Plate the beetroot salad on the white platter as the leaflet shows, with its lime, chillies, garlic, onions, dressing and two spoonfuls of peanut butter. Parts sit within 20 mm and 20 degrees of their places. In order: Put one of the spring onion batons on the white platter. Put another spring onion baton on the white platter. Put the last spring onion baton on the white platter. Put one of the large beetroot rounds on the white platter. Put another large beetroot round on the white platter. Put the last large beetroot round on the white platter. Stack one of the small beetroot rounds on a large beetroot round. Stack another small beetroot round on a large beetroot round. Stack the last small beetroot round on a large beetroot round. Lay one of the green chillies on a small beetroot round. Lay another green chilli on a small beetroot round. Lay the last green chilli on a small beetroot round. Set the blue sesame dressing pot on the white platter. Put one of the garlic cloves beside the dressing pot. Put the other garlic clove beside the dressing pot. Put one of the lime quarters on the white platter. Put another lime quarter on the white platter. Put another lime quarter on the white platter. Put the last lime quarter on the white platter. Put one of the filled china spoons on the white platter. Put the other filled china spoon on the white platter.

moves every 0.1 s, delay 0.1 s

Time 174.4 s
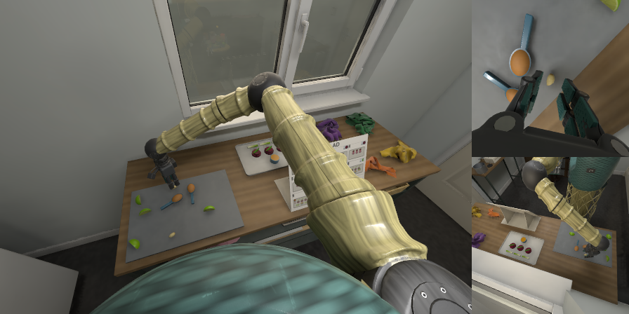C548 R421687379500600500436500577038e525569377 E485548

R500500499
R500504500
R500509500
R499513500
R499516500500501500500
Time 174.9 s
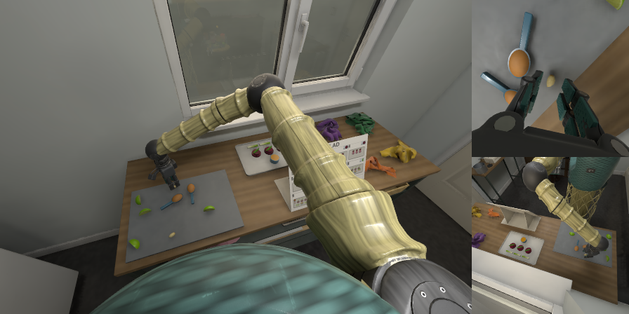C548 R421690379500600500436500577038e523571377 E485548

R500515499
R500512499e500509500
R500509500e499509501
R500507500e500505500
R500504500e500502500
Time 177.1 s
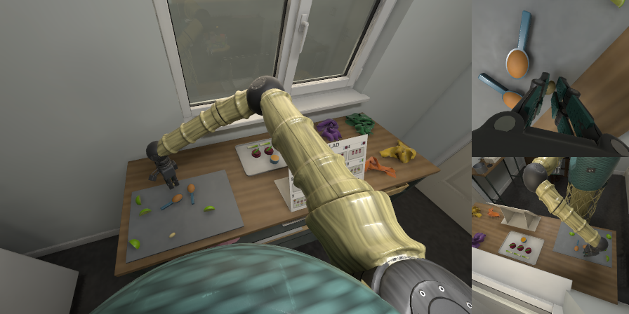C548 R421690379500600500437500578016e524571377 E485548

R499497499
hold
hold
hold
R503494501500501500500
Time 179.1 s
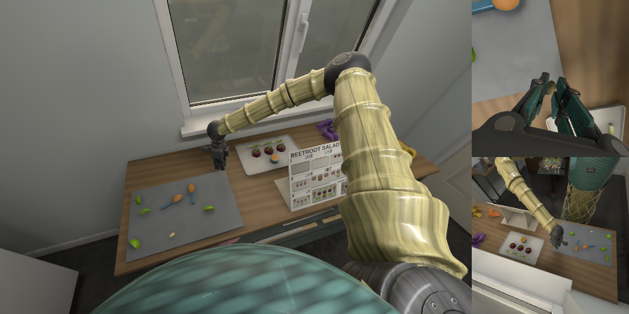C548 R484681401500600500527500596016e578555377 E485548

R548500517500521500500e536498490
R549500517500522500500e538498488
R548499517500522499500e534498488
R548500517500522499500e534500487
R548501517500522499500e534501486
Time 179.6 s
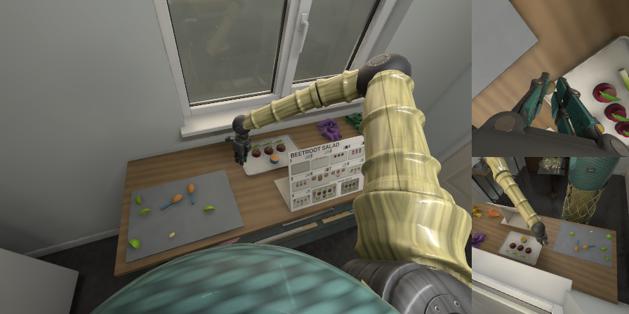C548 R513681412500600500567500574016e602554370 E485548

R548501517500522500500e531501486
R548502517500522500500e529501486
R547505516500521499500e526503487
R543511515500517499500e521508490
R536517513500512499500e515510493
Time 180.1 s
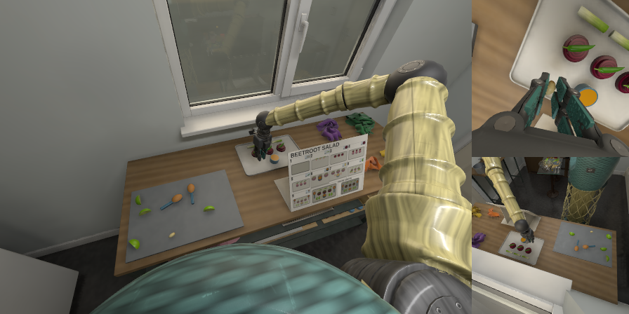C548 R539684421500600499590501543016e618557363 E485548

R522522508501507500500e506510498
R508524503e498512503
R500521500e494511505
R498516499e495509504
R500512499
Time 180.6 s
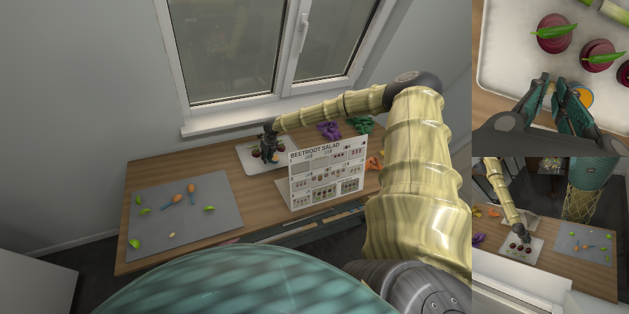C548 R545695423500600500593500538016e618562363 E485548

R500509500500500500500
R499507500
R499504499
R499502499
hold
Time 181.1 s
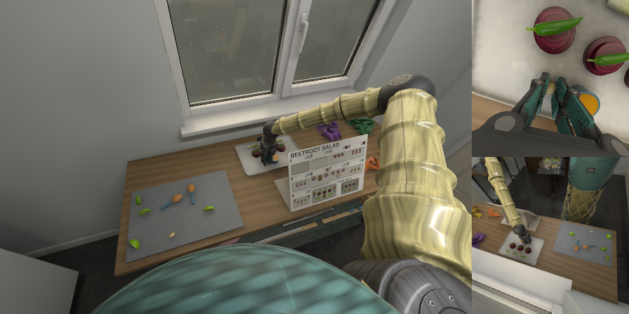C548 R546699423500600500593500538016e617564364 E485548

hold
R499501499
R499501499500500500510
R499500499500500500506
hold
hold
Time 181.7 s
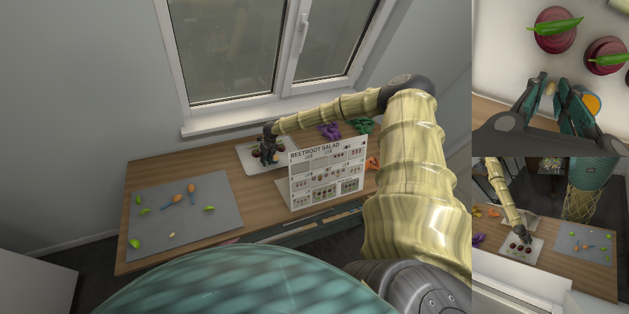C548 R545699423500600500593500538022e617564364 E485548

hold
hold
R500500500
hold
R500500499
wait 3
R499494500
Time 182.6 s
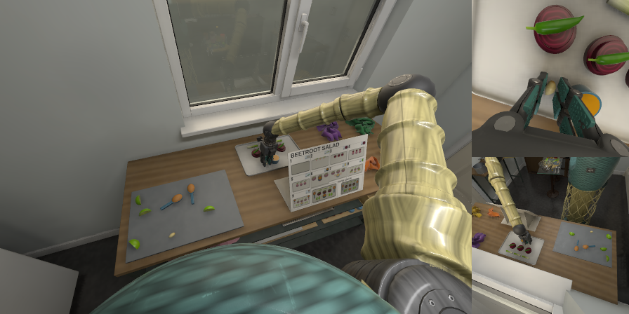C548 R545699423500600500593500538022e617564364 E485548

R499486500
R500477499e507491495
R498472498500499500504e509487493
R488472489500496500500e505486495
R476474479500492500508e499484498
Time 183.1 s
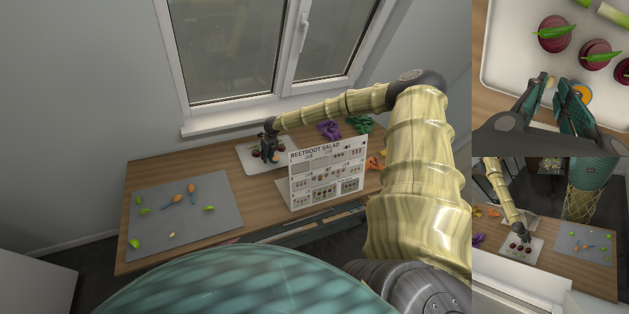C548 R545690423500600500592500538022e619560362 E485548

R467481470500485499500e493487502
R462488465500480499503
R460495463499478500500
R460498464499477500504e480495510
R460499463499477500500e480497510
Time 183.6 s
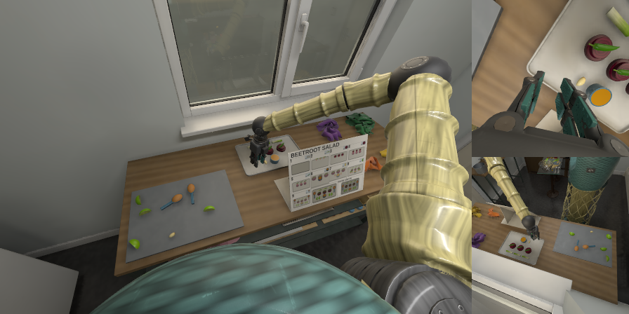C548 R526681405500600500575499567035e612552365 E485548

R461500463499477500500e476497511
R461500463500478500500e472497512
R460499463500478501500e470498512
R460499463499477501500e468498512
R461500464499477500503e466499512
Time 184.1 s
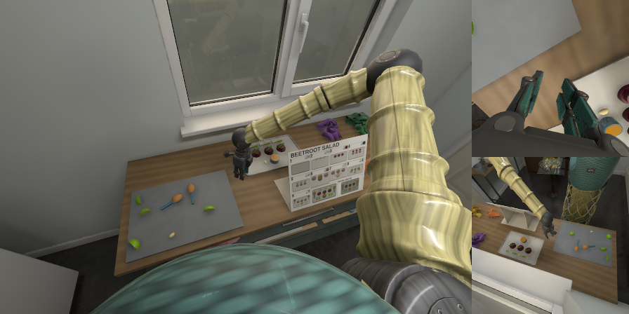C548 R506681387500600501543499590037e600551370 E485548

R461501464500478500500e464500511
R460500463500478501500e461499510
R460499463499477501500e459499510
R460499464499477500500e456500509
R461501464500477500500e454502507
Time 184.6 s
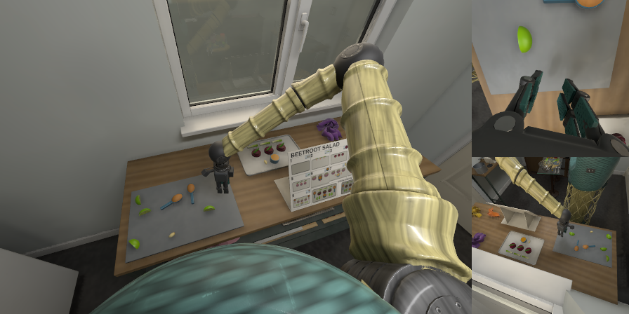C548 R482681365500600500497500600040e574550377 E485548

R460500463500477500500e454502506
R461499464500478500500e453502504
R461500463499478501500e453502502
R461500464499478501500e453503500
R461500464500477500500e450503498
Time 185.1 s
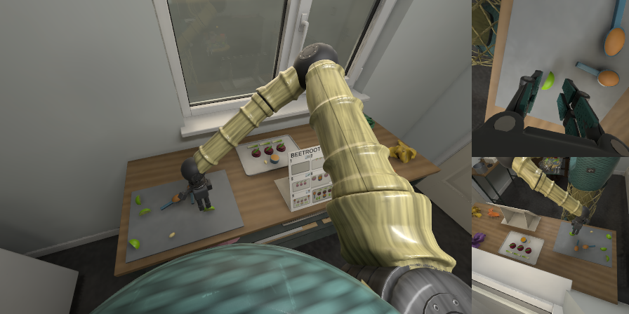C548 R463681346500600500459500591040e553551379 E485548

R461501464500477500500e450505496
R461503464500478500500e450507494
R462505466500480501500e451508492
R465508468499482501500e455510491
R473511475499487501500e465512492
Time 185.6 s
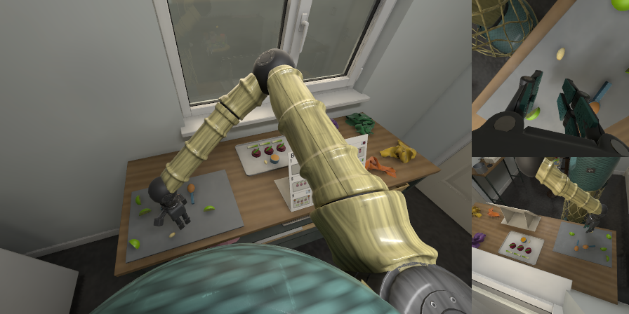C548 R441683327500600500425500566040e524554376 E485548

R481514481500493500500e473516494
R489515490500497500500
R496515497
R499513499500500501500
R500510500
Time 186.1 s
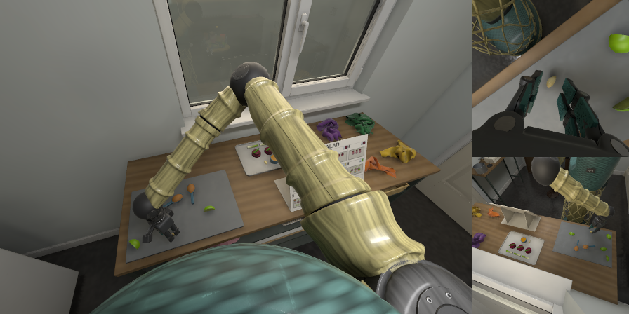C548 R432691318501600500417501556040e511562373 E485548

hold
R500502500
R500500500
hold
hold
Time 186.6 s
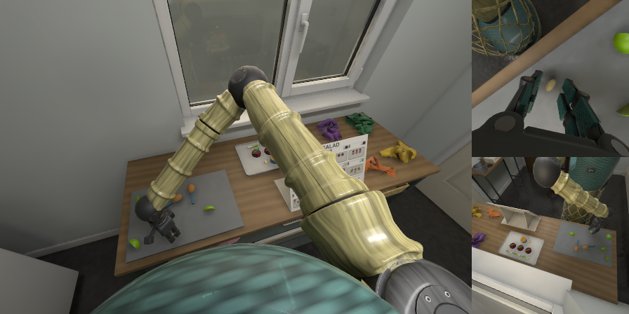C548 R432693318500600500417500556040e510563373 E485548

hold
R500493500
R500485500500501500500e507491502
R500475500500508500500e510486502
R501472500500516500500e510484501
R500491500500518500500e503496500
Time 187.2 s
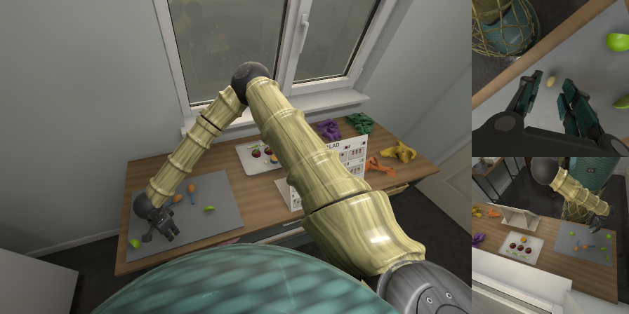C548 R432685318500600500422500563040e514557373 E485548

R500514500500516500500e498512501
R499522500500510499500e495517501
R499519501500505500500
R500514499
R501509499
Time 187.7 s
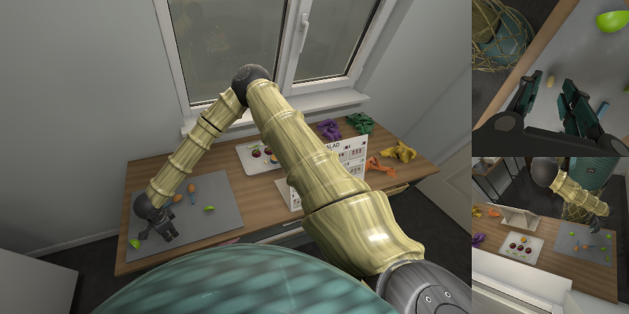C548 R432691318500600500437500578040e512563373 E485548

R500505500
hold
hold
hold
R500494499
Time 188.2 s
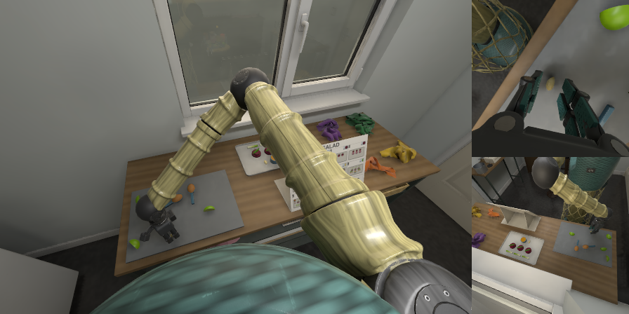C548 R432693318500600500437500577040e512564373 E485548

R500487499500500500468
R500481500e505488500
R498478499500501500461e505488500
R494485493e497493498
R490497490500502499500e486501495
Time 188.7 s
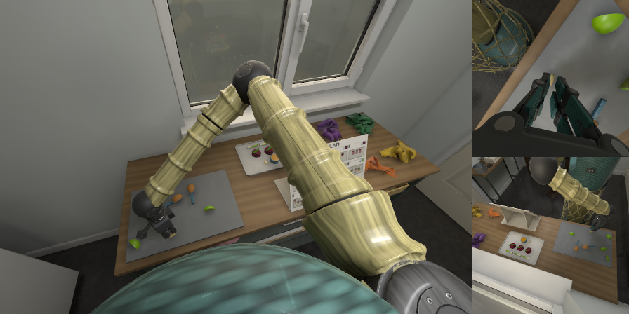C548 R432685318499600500437500578002e513559373 E485548

R491511492e487510497
R495520496e491514499
R499521499e495516500
R501516500
R501512499
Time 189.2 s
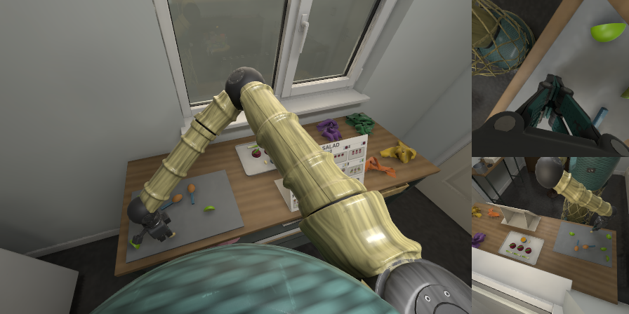C548 R428691315500600500439500579000e508564372 E485548

R499508500
R499506500
hold
R501501500
R500501500
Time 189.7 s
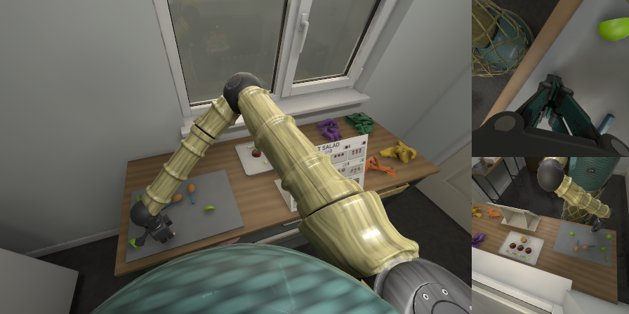C548 R428695315500600500439500579000e507566371 E485548

R500501500
hold
hold
R501501499
R502501498
